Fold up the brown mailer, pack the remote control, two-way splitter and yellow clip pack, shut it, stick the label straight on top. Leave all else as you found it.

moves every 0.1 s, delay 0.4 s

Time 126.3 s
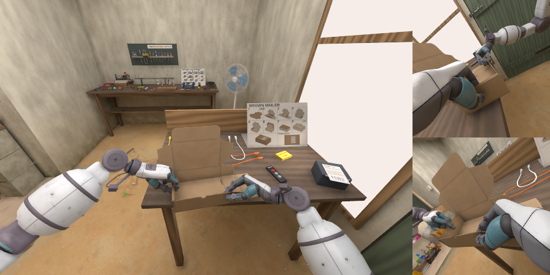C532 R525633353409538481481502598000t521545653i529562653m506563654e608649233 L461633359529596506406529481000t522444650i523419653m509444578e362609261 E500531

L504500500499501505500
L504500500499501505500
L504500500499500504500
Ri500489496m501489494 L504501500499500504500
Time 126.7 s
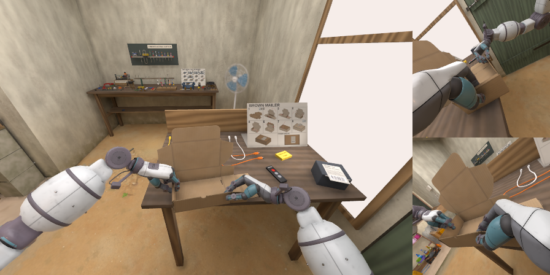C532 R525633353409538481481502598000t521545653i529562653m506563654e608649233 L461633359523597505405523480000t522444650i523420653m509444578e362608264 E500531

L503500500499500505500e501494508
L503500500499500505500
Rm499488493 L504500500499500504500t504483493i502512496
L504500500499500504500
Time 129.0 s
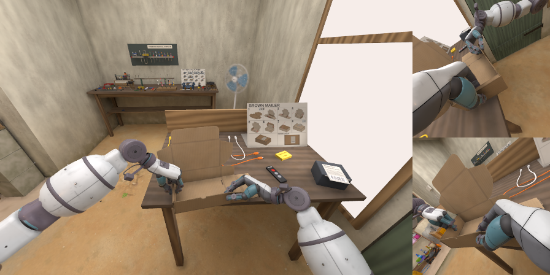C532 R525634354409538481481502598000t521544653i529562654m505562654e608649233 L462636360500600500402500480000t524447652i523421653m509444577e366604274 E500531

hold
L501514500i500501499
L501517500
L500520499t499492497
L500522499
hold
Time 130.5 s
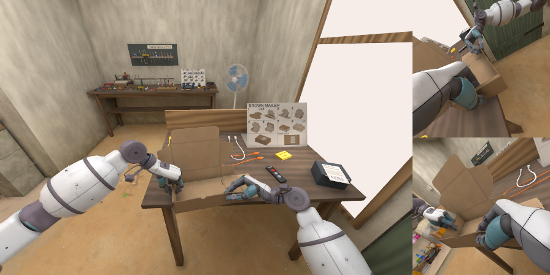C532 R525633353409538481481502598000t521544653i529562654m505562654e608649233 L462636360500600501402500480000t524448652i524423652m509444576e366604274 E500531

R497501500 L501500501t501477490
R493501502500501500500 L497500506500501500500
R489501505500502500500t501523492i500488495m501491496 L493500510500502500500
R486501506500503500500e487505503 L491501513499503500500
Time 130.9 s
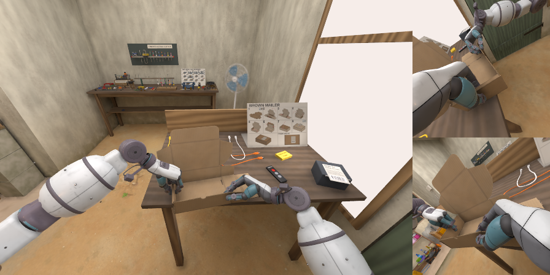C532 R525633353409538481481502598000t521544653i529562654m505562654e608649233 L462635359500600500402500480000t523447652i524423653m509444577e366604274 E500531

R486501506500503500500 L491501513499503500500
R486501506500503500500i498490495m502492496 L491500513499503500500
R486501506500503500500 L491500513500503500500
R486501506500503500500 L491501513500503500500
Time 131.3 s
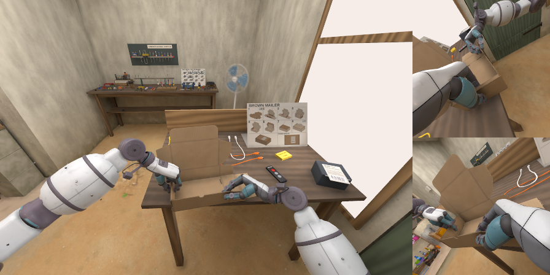C532 R522633355409538484483502599000t521544653i531561654m505562654e605650234 L459635363500600500402500483000t523447652i524423653m509444577e367603275 E500531

R487501506500503500500i500488495m500491495 L492501512500503500500
R491501504 L495501507
R495501501 L499501502499501500500
Ri498490495m502492496
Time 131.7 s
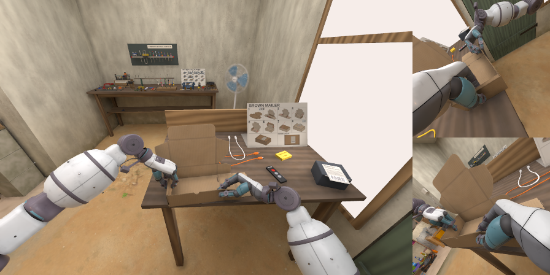C532 R517633358408538488488502599000t521544653i529562653m506562654e601652235 L455635368500600500401500487000t523447652i524423653m509444577e368602278 E500531

hold
hold
Rt502523491i500488494m501491495 L502505500
L502509500
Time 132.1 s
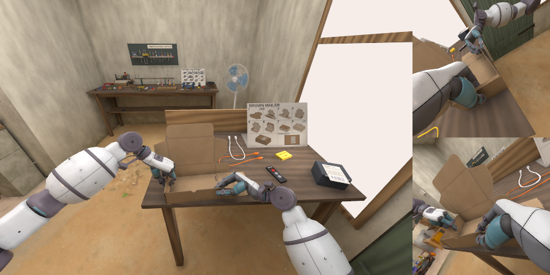C532 R515633359408538489489502599000t520544653i530562653m505562654e600652236 L453635370500600500401500489000t523447652i524423653m509444577e369602279 E500531

L501513500
L501516499
L501517499
hold
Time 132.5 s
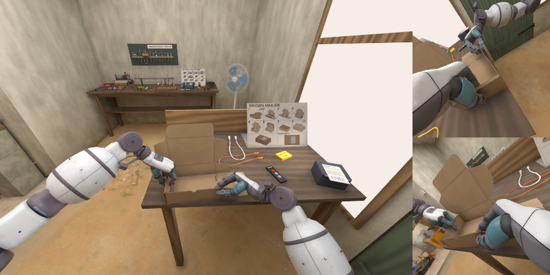C532 R515634360408538489489502599000t521545652i530562653m506563654e600653237 L453636371500600501401500489000t523447652i524423653m509444577e369602279 E500531

hold
L502518500t500488496i501508498m500500502
L502519500t500499500i500501500m500500501
L502520500t500501500i500499500m500500501
L501520499i500498500
L500520499t500498499
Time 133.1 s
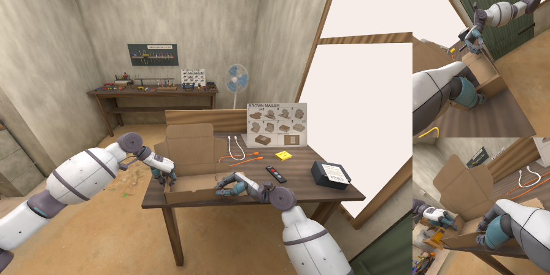C531 R515634360408538489489502599000t521545652i530563653m506563654e599653237 L453636371500600501401500489000t523447653i524424653m509443576e369602280 E500531

L499521499t500498498i499497500m500500504
L499522499t500501499i499494501m500499505
L499523499t499510498i498488501m500501513
R498502502499500500500 Lt498520499i498485502m499501515
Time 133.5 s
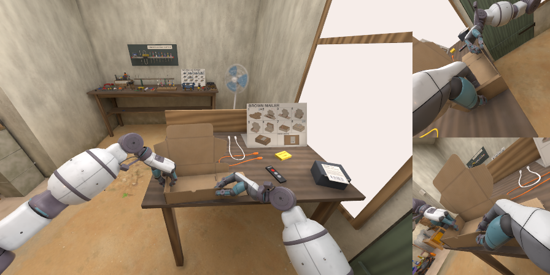C531 R514634360408538489489502599000t521545652i530563653m506563654e599653237 L454637371500600502401501489000t523453654i524422653m509444573e369603280 E500531

Rt503522492i499487495 Lt498526498i499484501m499501521
Lt499516500i499489500m499499521
Lt500506501m499498521
Rt502517494i499491496m500492496 L496521500t500499501i500499500m499497520
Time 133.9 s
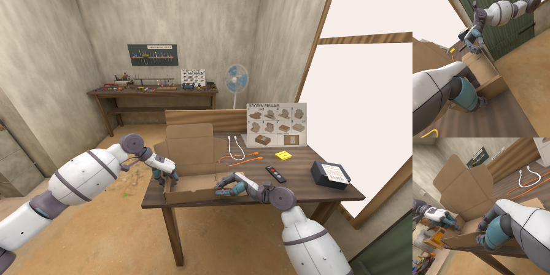C531 R514634360408538489489502599000t521545652i530563653m506563654e599653237 L454637372500600502401500489015t522463652i522410654m509445574e369603280 E500531

Rt500506499i499497499m500497499 L495509500i500501501m499498523e498498500
Rt499500500i500501500m500501500 L494495500i500502500m499497524e496493502
Rt500500499 L495484500i500503500m499494522e497491504
R502500502t500500499i500502500m500502500 L499475501i500503500m500493516e499489507
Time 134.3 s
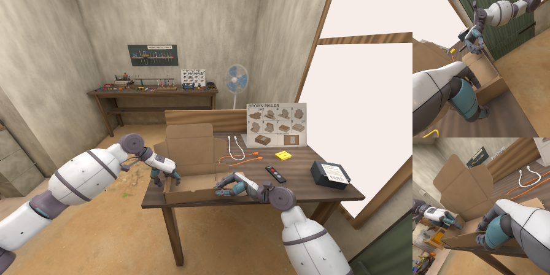C531 R514634360408538489489502599000t521545653i531562654m506563654e599653237 L454636372500600503401500489036t521479653i521399654m508445582e369603280 E500531

R514497501 L506468502i500503500m500495503
R529493500501500500500t500498500i500503500m500503500 L513469501i500503500m501503487
R537490500t500494500i500509500m500509500 L527483502i500503500m501505484
R540489501501500500500t500491501i500513501m500513500 L539496504i500503500
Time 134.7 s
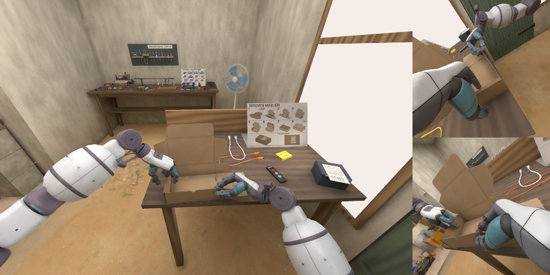C532 R514633359408538489489502599001t521542653i531564654m506564654e600652236 L453630370500600501401500489035t521477653i522401655m507443607e368598280 E500531

R542488503t500489501i500515501m500513500 L545504505m500502496
R545486505500499500500t500489500i500514500m500514500 L543505505m500501498
R546484506501498500500t500491500i500511500m500511500 L534515503
R543484509503496499500t500495500e517487511 L523525501
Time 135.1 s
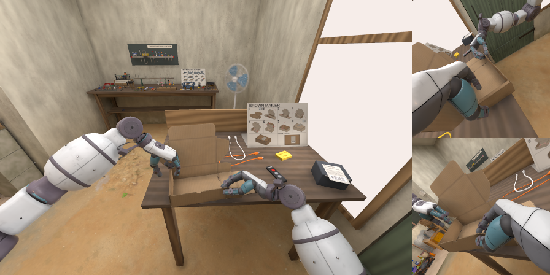C532 R529629360408538490489501599015t521537653i530573654m506573654e608649235 L464620372500600500401500489032t521477653i522406655m509445595e374597288 E500531

R529491514506492496500t501499500 L512533501
R514498519509488493500t501502500 L506535501
R507502521510487492500 L503534501
R506502520510487492500 L502529500e501509494
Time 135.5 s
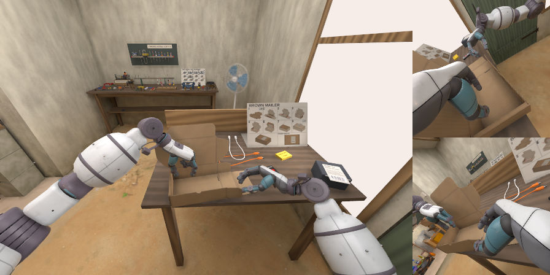C532 R548623362409539488486499599041t521526653i530588654m506588654e617643237 L479626373499600499401499489031t521477653i522407655m509446593e383602293 E500531

R507501520510487492500 L501521500
R506501519510486491500 L501515499
R506502520510486491500 L500510499
R506503520510487492500
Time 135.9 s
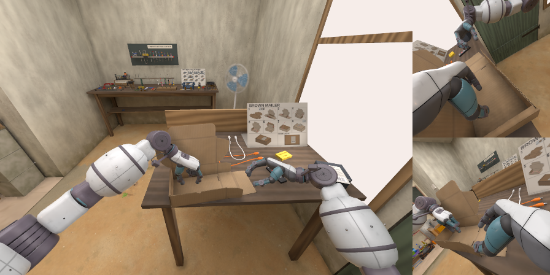C532 R553623369415549479470489595040t522527653i530588655m506588654e619637252 L481639373500600499401500489031t521477653i522407655m509446593e385607290 E500531

R506503521510487492500 Lt501500501i500498501
R506502521511487492500
R505501521511487492500
R505502520510486491500
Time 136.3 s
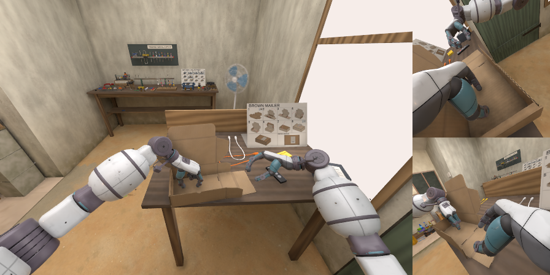C532 R556624378427562471449479584040t522528653i530588655m506588654e617630268 L481642374501600500401501489030t521477653i522408654m509446593e385608291 E500531

R506502520510486491500 Li499497500
R506502520510487492500 Lt501501500
R506502519510487492500
R505502519510487491500 Li499497500
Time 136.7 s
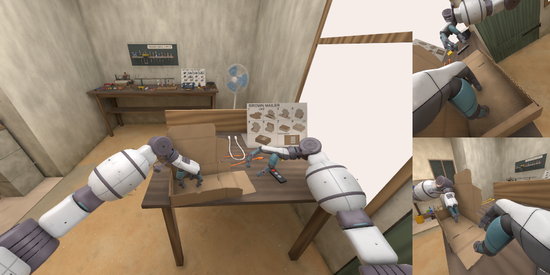C532 R559625387443576469429474565040t522528653i530588655m506588654e615621282 L481642374500600500401500489029t521477653i522408655m509446593e385608291 E500531

R505502520511487491500
R506503520511487492500 Li500496501
R506503519510486492500 Lt502501500
R505503518510486491500
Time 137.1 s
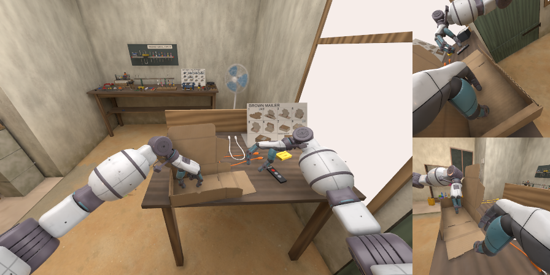C532 R562626395459587472414475545040t522528653i530588655m506588654e611611294 L481642374500600500401500489030t521477653i522408654m509446593e385608291 E500531

R505502519511487491500 Lt502502501i499496501
R506503518510487491500 Li499495501
R506503518510487492500
R506503519510487492500
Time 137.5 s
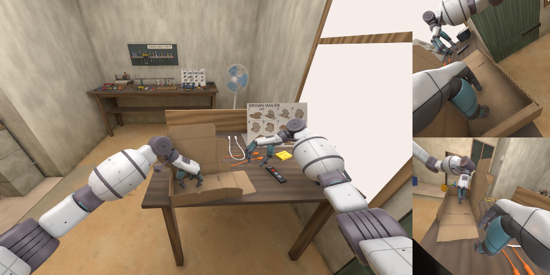C532 R565628403475595479405480522040t522528653i530588655m506588654e607601304 L481642374501600500401501489030t521477653i522408654m509446593e385608290 E500531

R506503518510487492500
R505503515509489493500 Li499494500
R502502509505493495500 Lt502503500
R501501504
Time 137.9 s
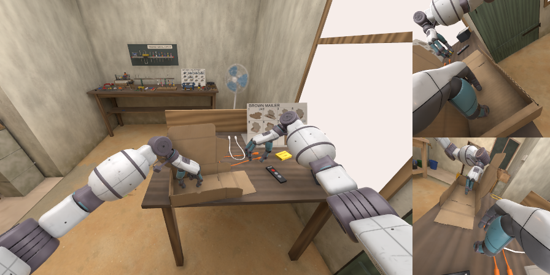C532 R569629411489599491401489500040t522528653i530588655m506588654e602592312 L481642374500600500401500489029t521477654i522408655m509446593e385608291 E500531

hold
hold
Li499494501
hold
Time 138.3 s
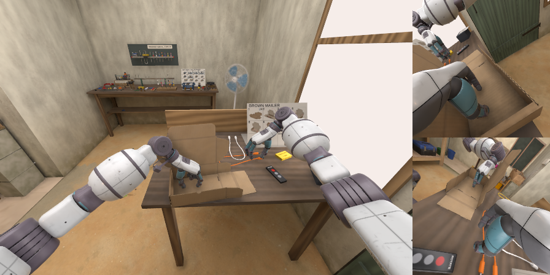C532 R570629415497600499401497488040t522528653i530588655m506588654e600587315 L481642374500600500401500489029t521477653i522408654m509446593e385608291 E500531

R499502502 Lt502503500
R499503502
Li499493501
Lt502503501
hold
Lt502503501
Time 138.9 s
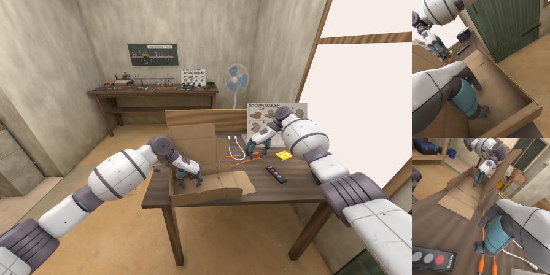C532 R570630416497600499401497489040t522528653i530588655m506588654e599587315 L481642374501600500401501489030t521477653i522408655m509446593e385608290 E500531

Rt505502501i500505501m500501501 Li499492500
Rt535519497i501528499m499517504
Rt559544482i503557489m499548503
Rt557565461i505568476m500572490
Rt524574447i505552472m501573474 Lt502504500
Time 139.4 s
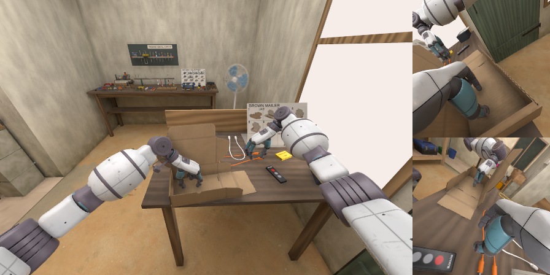C532 R570630416497600499401497489041t523528653i530590655m506589654e599587315 L481642374501600500401501489030t522477653i522408655m509446593e385608290 E500531

Rt494559454i504527480
Rt482535474i502511490
Rt491511492i501509492m500511489
Rt492503500
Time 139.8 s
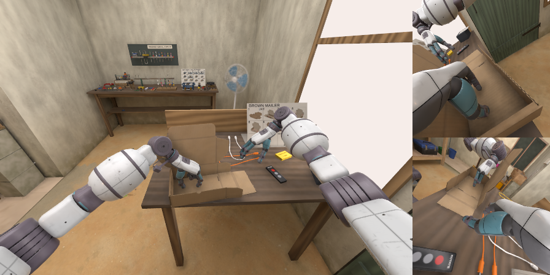C532 R570630416497600499401497489044t591605608i536666631m506673642e599587315 L481642374500600500401500489030t522477653i522407654m509446593e385608291 E500531

R499507504500499500500t499500501m500505494 L500511500
R497516508501497501500t496502499i500500499 L500514500t502503501
R495523511501496501500m500501499 L500515500
R495524513500495500500i500500499 Li499492501
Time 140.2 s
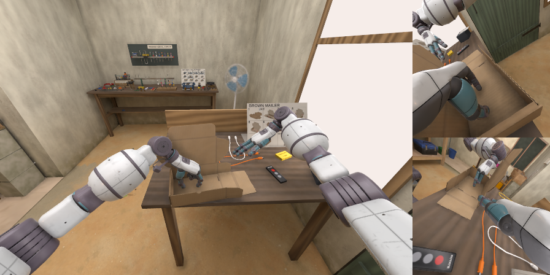C532 R570630416497600499401497489036t575627593i537677620m506689627e599587315 L481642374501600500401501489031t522477653i522407654m509446593e385608291 E500531

R489521508i500499500 Lt501503501
R479515499i500499500
R474513492501499500500i501504494
R473510490
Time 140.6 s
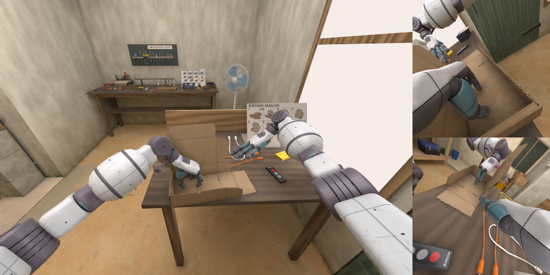C531 R568638419496600499402496483033t572628591i537674624m506690626e592583320 L481642374500600500401500489031t522478653i522407654m509446593e385608291 E500531

R481511485499499503500
R493512479498498505500
R501514475498498507500e520525479
R501514474498498507500
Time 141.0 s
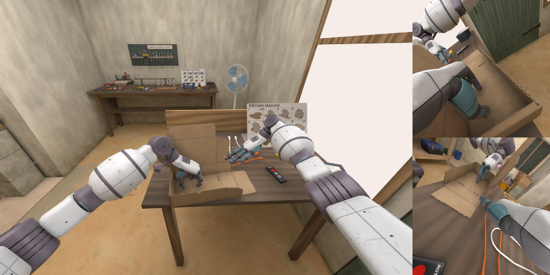C531 R558643416496600500402496481033t572628591i537673625m506690626e591592317 L481642374500600500401500489031t522477653i522407654m509446593e385608291 E500531

R497514475498499507500i501504494
R491513476498500506500i502504494
R489511476499503506500i502504493 Lt500503500i498491501
R487508476499506506500i502504493
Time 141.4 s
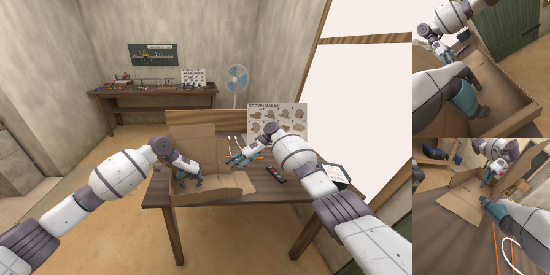C531 R556647405488599498403488479033t572628591i536674624m506690626e598603308 L481642374500600500401500489031t522477653i522407655m509446593e385608291 E500531

R485506477499507505500i501500498
R481502480499507503500m502500499
R479500486499506501500i500499500
R478500494500504500500i500504494m502501498 Li498490501
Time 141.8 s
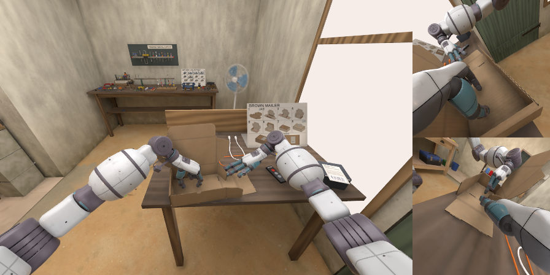C531 R551651393479598498403479486034t572628591i538676622m505689626e604615297 L481642374501600500401501489031t522478653i522408655m509446593e385608291 E500531

R479502501500503500500m501501499
R482503507 Lt500502501
R485504511
R487504513i500499500
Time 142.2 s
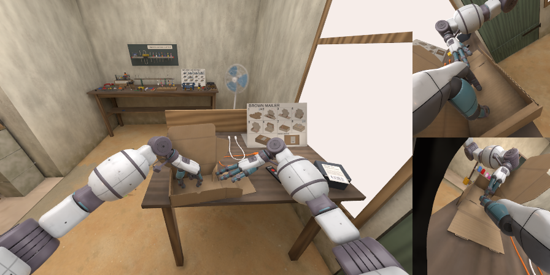C531 R542650387478597500403478494032t572628591i537673625m507688626e605622289 L481642374501600500401501489031t522478653i522408655m509446593e385608291 E500531

R491503511500501500500i500503495m499501499 L500516500i499490500
R496502507
R505502500m496501499 Lt500503500
R516501492m495502499
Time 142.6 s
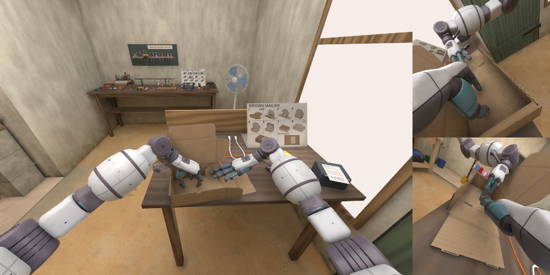C531 R536651390477597499403477495032t572628591i537673625m508689626e600622292 L481642374501600500401501489030t521477654i521407655m509446593e385608291 E500531

R525500491499499500500m496502499
R529500498499497500500i500499500m497500500
R528500509499495498500i501504495m498498502
R524499519500494496500m500500499 Lt500504500
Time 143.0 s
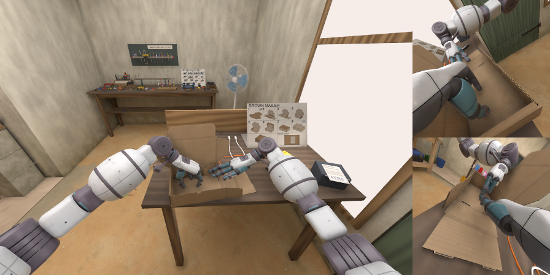C531 R540651389478597500403478495034t572628591i537674624m506691625e602622290 L481642374501600500401501489030t522477653i522407655m509446593e385608291 E500531

R526497514500496496500m501500500
R535496495499501498500i500499500m502500500
R543496478499504500500i500499500m501500500
R545496472500506501500i500499500m501500499 Lt499504501
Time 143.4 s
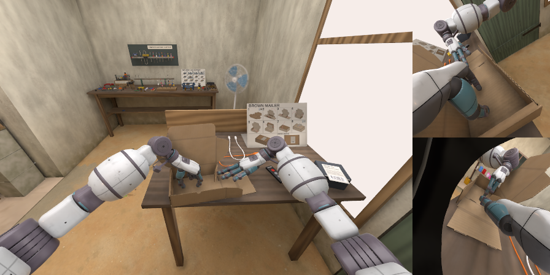C531 R550650392480598499403480488032t572628591i537674624m504686630e605617293 L481642374501600500401501489030t521477653i522407655m509446593e385608291 E500531

R541497469500506502500i501506492m500500499e537505460
R537499467499505502500m500505493
R530501464499504501500 Lt500503501
R519505461
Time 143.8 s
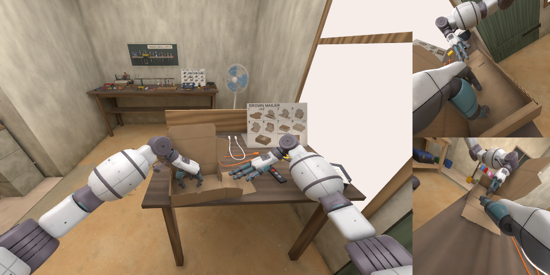C531 R566647385481598499402481493029t572628591i537670628m506684633e616618285 L481642374501600500401501489031t521478653i522407654m509446593e385608291 E500531

R509506469
R503504486i500499500
Ri500503495
hold
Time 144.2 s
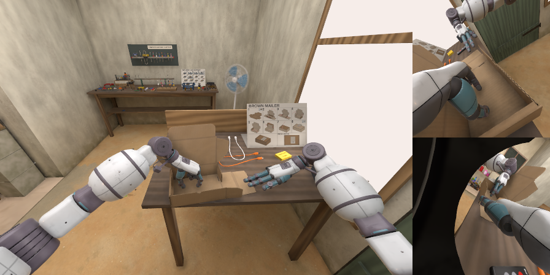C531 R579647369479598501402479499031t572628591i538674624m506685631e630620266 L481642374500600500401500489031t521477653i522407655m509446593e385608291 E500531

hold
hold
R503505484i500499500
R503507467i500503495
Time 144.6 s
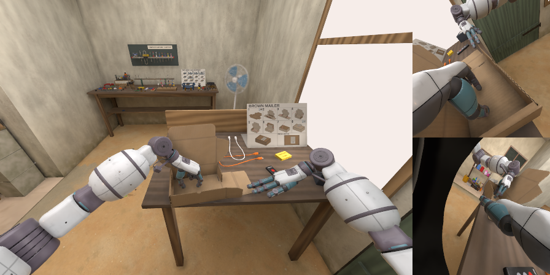C531 R580648364479598501402479499031t572628591i537673624m506685631e632621263 L481642374500600500401500489030t521477653i522407655m509446593e385608291 E500531

R495507468m500499500 Lt499504501
R483505480m500504495
R473504494
R470503505
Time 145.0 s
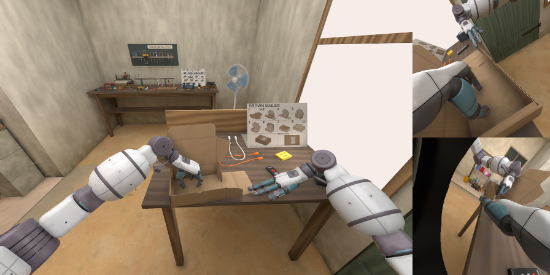C532 R581649357479598500402479498030t572628591i537672627m506685631e635622255 L481642374500600500401500489030t522477653i522407655m509446593e385608291 E500531

R475504515499500501500i500499500 Lt500504500
R484507523499499502500i501504495m500499500
R491508529500498503500
R494509531500497503500m500505494 Li499492500
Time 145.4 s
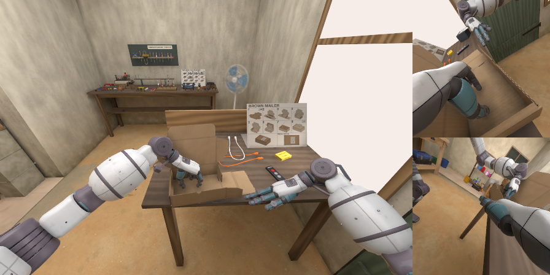C531 R570650353479598500402479498031t572628591i537674624m506686631e634625253 L481642374500600500401500489031t521477654i521406655m509446593e385608291 E500531

R492508531500496501500i500499500m500508490
R487507529500495500500i500499500m499508489 Li499492501
R481505527500494500500i500499500m498506491 Lt500502500i499495501
R478504524500494500500i501506492m498505491 Lt500496499i500502500m500500498
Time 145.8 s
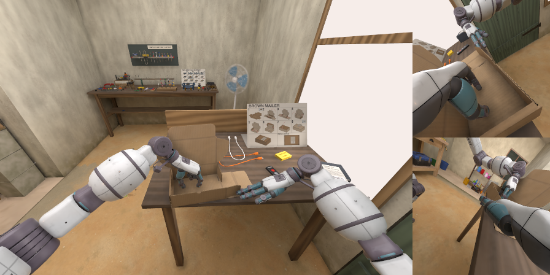C531 R565653364475597499403475495031t572628591i537675623m508684633e626626263 L481642374500600500401500489031t521477653i521406654m509446593e385608291 E500531

R475502520500494499500m498505491 Lt501494500i501505500m500501496
R473500516500494499500m498500497
R471499511500495499500m498503494 Lm500500496
R471500506500497500500i500499500m499506492 Lm500500496
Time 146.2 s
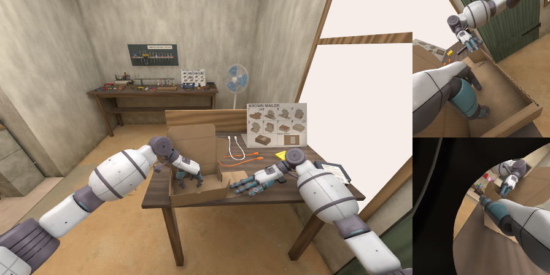C531 R557654374475597497404475485032t572628591i537672626m507690626e617624277 L481642374501600500401501489031t521478653i522407654m509446592e385608291 E500531

R473500501500497500500i500503495m499507491 Lt500495500i500503500m500500496
R477500497500497500500m500499502 Lt500496500i500502500m500499497
R482500493500498500500m501496507 Lt500497500m500499500
R486502490500499500500i501505493m501494510 Li500501500m500500502
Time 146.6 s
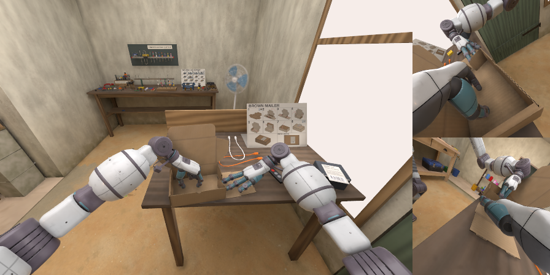C531 R545653377476597495405475479034t572628591i537672626m505694618e608623285 L481642374500600500401500489031t521478653i522407654m509446586e385608291 E500531

R490502487500499500500i501505493m501497505 Lt500498500m500500503
R493502487i501505492m501498503 Lm500500503
R496502492i502505492 Lm500500503
R499502500i502505492
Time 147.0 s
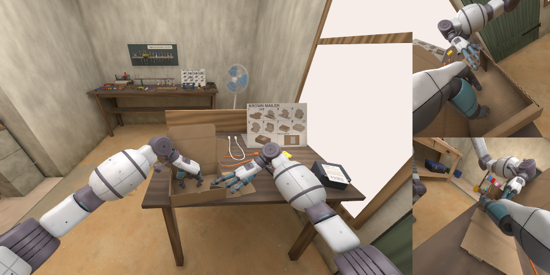C531 R538653374476597495406476476034t572628591i537673624m506691623e606626285 L481642374500600500401500489031t521478654i522407654m509446586e385608291 E500531

R506502511i504504492
R513501519i504504492
R520500518500501500500i503500496 Lt500497499
R524501512500503500500i502501496 Li500502500m500500499
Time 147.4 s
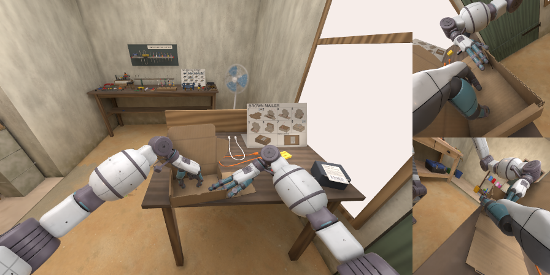C531 R536653371476597494406476476034t572628591i536676621m506689626e607627282 L481642374500600500401500489031t521478653i522407654m509446589e385608291 E500531

R526501504500503500500 Lt500496500
R526501498500503500500i499499502 Lt500494500i500504500m500500498
R527498496500503500500i498499504 Lt500493500i500505500m500500497
R527492496i498498505 Lm500500496
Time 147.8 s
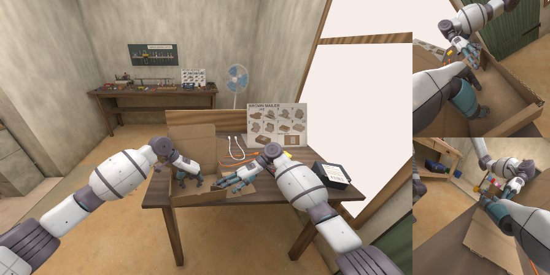C532 R544653376476597495406475478035t572628591i539678615m506689626e608624285 L481642374500600500401500489031t521478653i522407654m509446589e385608291 E500531

R524481500500501500500i499498505
R522471504i500499502 Lt500495500i500504500m500499497
R519463505 Li500503500m500499499
R517460505499500499500 Lt500496500i500502500m500500501
